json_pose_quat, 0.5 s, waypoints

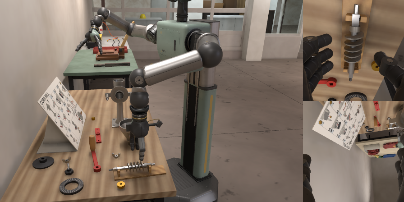R 490 -371 399, 45 60 -66, -81 59 -1, 126, tips 0 -75 145, 23 74 147, 0 74 147, -23 74 147. L 551 422 108, 1 0 -100, 29 96 0, 61, tips 0 40 145, 23 -39 146, 0 -39 147, -23 -39 147. Base. Camera 988 1268 696, -47 -81 -36, -87 50 1
{"right": {"position": [0.490, -0.371, 0.399], "rotation": [0.371, -0.414, 0.810, 0.183], "gripper": 0.126, "thumb": [0.000, -0.075, 0.145], "index": [0.023, 0.074, 0.147], "middle": [0.000, 0.074, 0.147], "ring": [-0.023, 0.074, 0.147]}, "left": {"position": [0.551, 0.422, 0.108], "rotation": [0.003, 0.148, 0.989, -0.001], "gripper": 0.061, "thumb": [0.000, 0.040, 0.145], "index": [0.023, -0.039, 0.146], "middle": [0.000, -0.039, 0.147], "ring": [-0.023, -0.039, 0.147]}, "base": [0.000, 0.000, 0.000]}

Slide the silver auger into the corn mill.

{"right": {"position": [0.489, -0.370, 0.400]}, "left": {"position": [0.551, 0.423, 0.094], "gripper": 0.062, "thumb": [0.000, 0.041, 0.145]}}
